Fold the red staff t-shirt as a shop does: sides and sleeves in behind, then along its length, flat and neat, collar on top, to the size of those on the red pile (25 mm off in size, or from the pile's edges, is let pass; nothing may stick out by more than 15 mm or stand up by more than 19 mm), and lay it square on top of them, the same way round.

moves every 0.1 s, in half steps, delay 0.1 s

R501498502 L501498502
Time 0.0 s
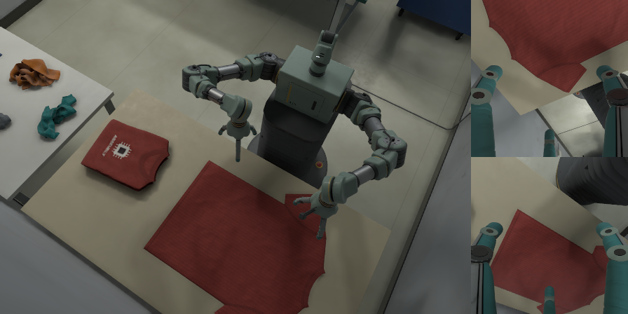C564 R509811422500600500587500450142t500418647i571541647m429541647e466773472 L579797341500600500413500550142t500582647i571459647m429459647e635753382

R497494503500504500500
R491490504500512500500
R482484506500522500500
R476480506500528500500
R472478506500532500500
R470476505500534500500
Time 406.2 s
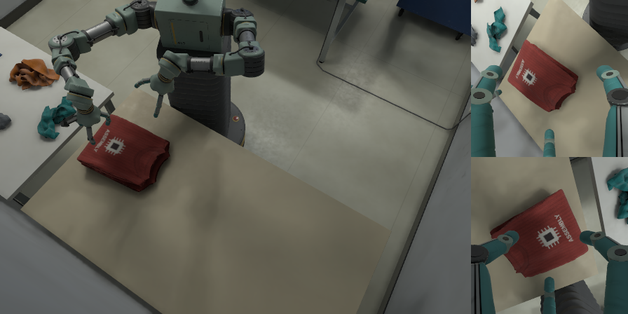C564 R363807432486599500488498599100t500442646i550529647m450529647e339758495 L426792462456590506571530563142t500582646i571459647m429459647e522735461

R497540536499500494500 L541506500502500509500
R499540537 L541504500502500509500
R502542535501500496500 L539504499502500509500
R502542535501502496500 L537504501502500509500
R502542533501500496500 L535504500502500509500
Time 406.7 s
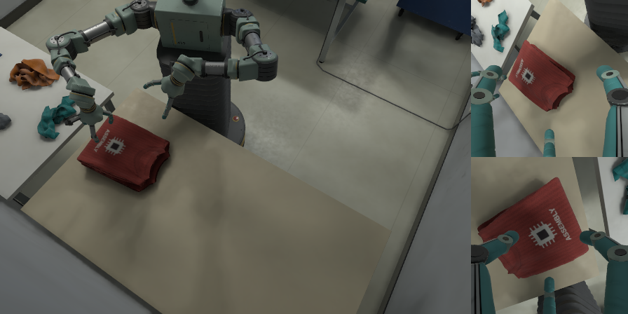C564 R362815439490599500488499599100t500442646i550529647m450529647e334763500 L433793462451587507569534564142t500582646i571459647m429459647e532739461

R502540535499500496500 L533504500502500507500
R504540534499500496500 L533504500502500507500
R504540534499500496500 L531502501502498507500
R504542534501500496500 L526502502
R507542532501500496500 L518500502
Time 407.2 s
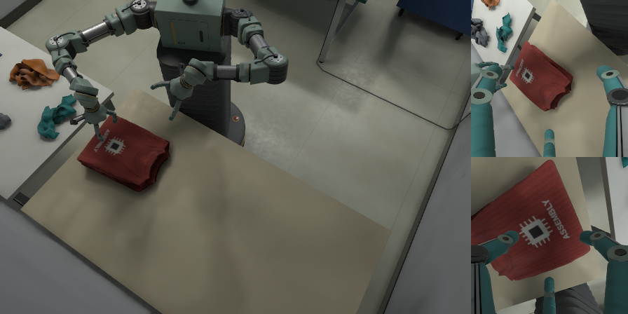C564 R363825446493600500489499599100t500442646i550529647m450529647e330769506 L440794462446584509567537565142t500582646i571459647m429459647e542744462

R507542532501500496500
R507542531499500496500
R505540530
R506538528
R507536529500500498500
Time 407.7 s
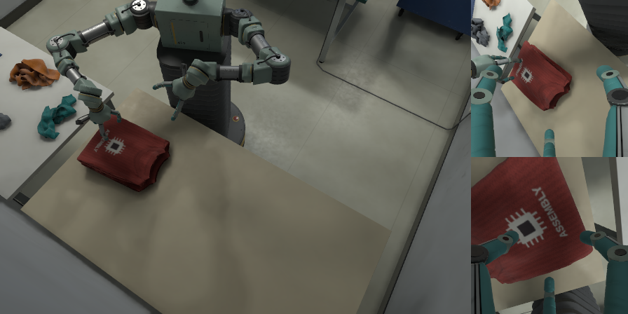C564 R363835453496600500489500599100t500442646i550529647m450529647e327775511 L442795462445583509566537565142t500582646i571459647m429459647e544745463

R510536527501500496500
R508534525
R510534525501500496500
R509530523
R509528521499500498500
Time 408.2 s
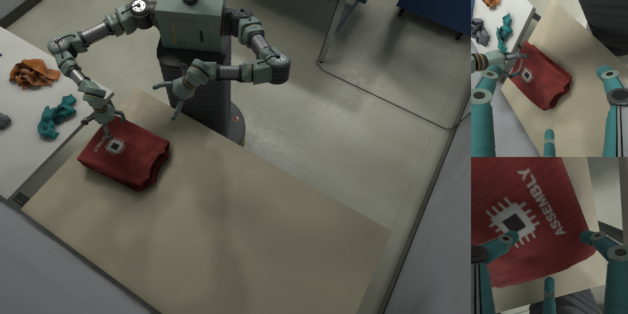C564 R365844458498600501489499599100t500442646i550529647m450529647e325780515 L442795462445583509566537565142t500582646i571459647m429459647e544745463

R510526519499500498500
hold
R504506507
hold
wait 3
R500496498
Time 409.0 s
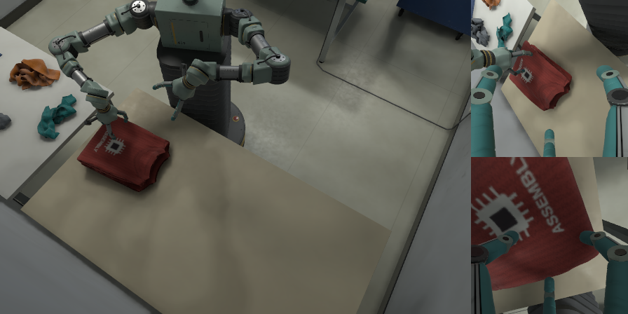C564 R366848461500600500489500599100t500442646i550529647m450529647e324782517 L441795462445583509566537565142t500582646i571459647m429459647e544745463

hold
hold
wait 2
R503500503
R503504503
R503510503
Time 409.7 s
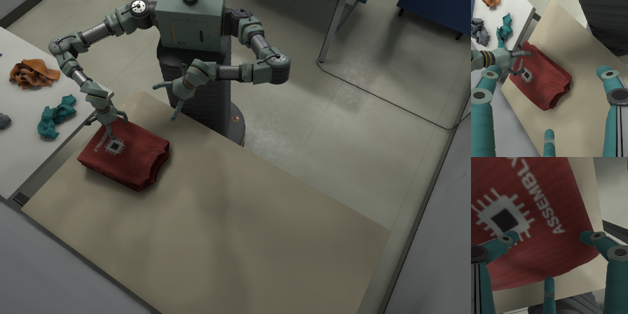C564 R366848460500600500489500599100t500442646i550529647m450529647e324782517 L441795462445583509566537565142t500582646i571459647m429459647e544745463

R502512500
R502512500
R502510500
R501510502e504500493
R501510502
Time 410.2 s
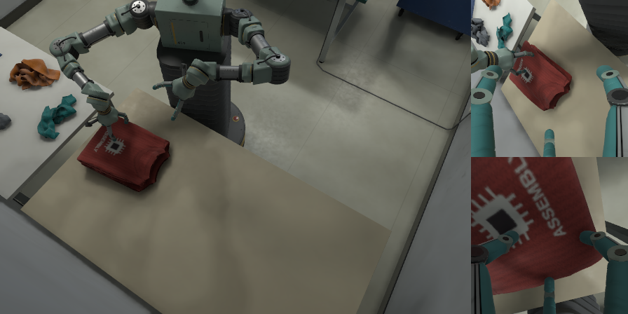C564 R366852460500600500489500599100t500442646i550529647m450529647e325784517 L441795462445583509566537565142t500582646i571459647m429459647e544745463

R501510502
R503510503
R503512503
R501512502
R502512500
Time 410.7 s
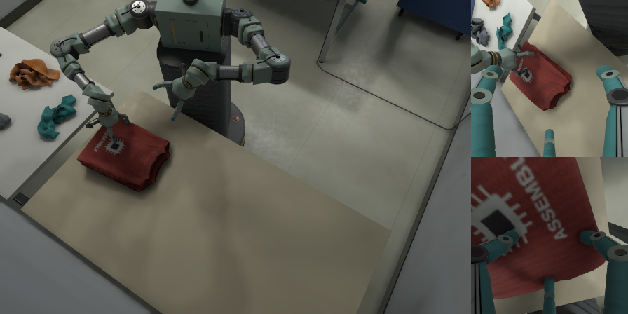C564 R366854461500600500489500599100t500442646i550529647m450529647e325784516 L441795462445583509566537565142t500582646i571459647m429459647e544745463

R502510500
R504510501
R501510502
R501512502
R501512502
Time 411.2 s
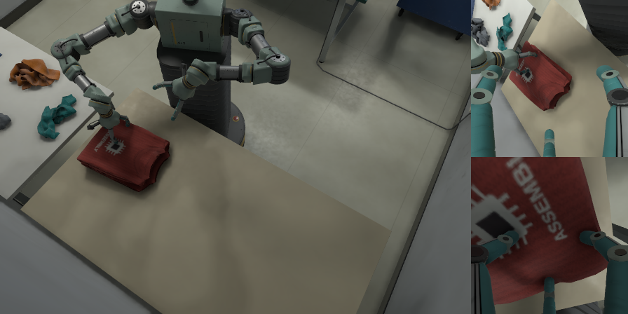C564 R366857460500600500489500599100t500442646i550529647m450529647e325786516 L442795462445583509566537565142t500582646i571459647m429459647e544745463

R502512500
R502512500
R501512502m500501499
R503512503
R503512503
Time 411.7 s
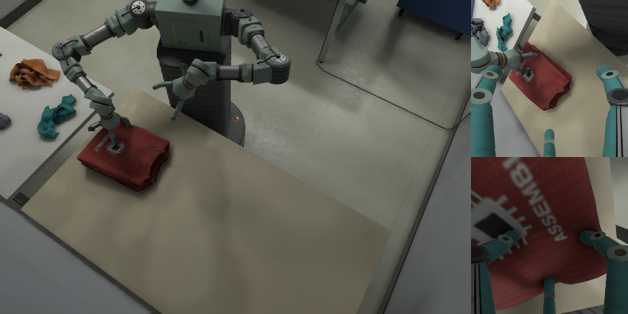C564 R366860460500600500489500599099t500442646i550529647m450529647e325788516 L442795462445583509566537565142t500582646i571459647m429459647e544745463

R501496502
Ri501501499m498500500
hold
Rt500500501m498500501
hold
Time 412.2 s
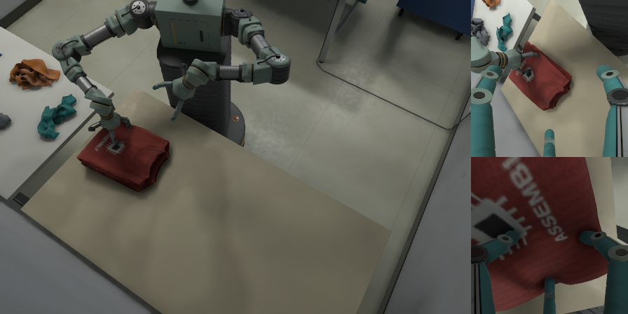C564 R366861460500600500489500599100t500442647i550529646m449529646e325788516 L442795462445583509566537565142t500582646i571459647m429459647e544745463

hold
R502488500i501500501
R504478501
R504470501
R503470503t500500499
R501470502i499500500m501500500
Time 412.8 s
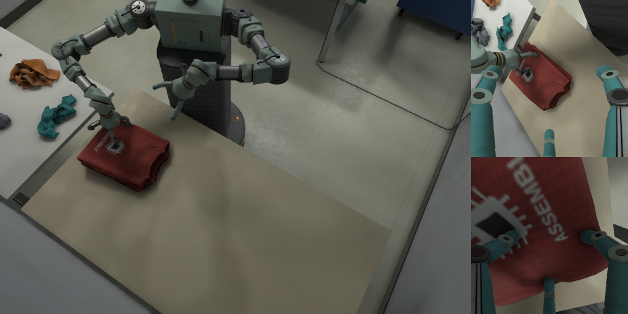C564 R366857460500600500489500599101t500442647i551529647m449529647e325786516 L441795462445583509566537565142t500582646i571459647m429459647e544745463

R501468502
R501468502500500498500
R502468500
R502470500
R502472500
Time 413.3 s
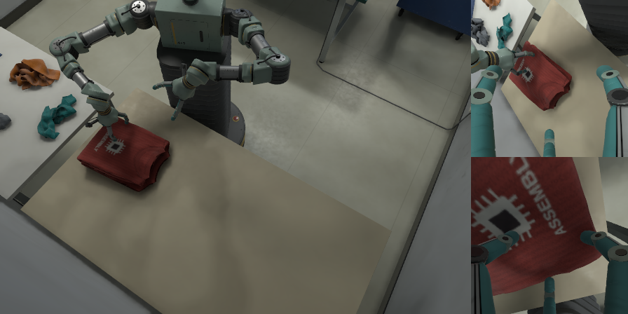C564 R366851460500600500488500599100t500442646i550530647m450529647e324783517 L441795462445583509566537565142t500582646i571459647m429459647e544745463

R503478503
R501488502
hold
hold
hold
R498496491
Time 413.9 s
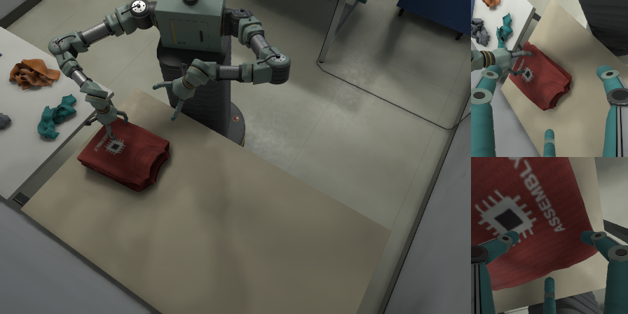C564 R366848460500600500488500599100t500442646i550530647m450529647e324782517 L441795462445583509566537565142t500582646i571459647m429459647e544745463

R494494482
R489494470
R488494466
R484494463
R485494461
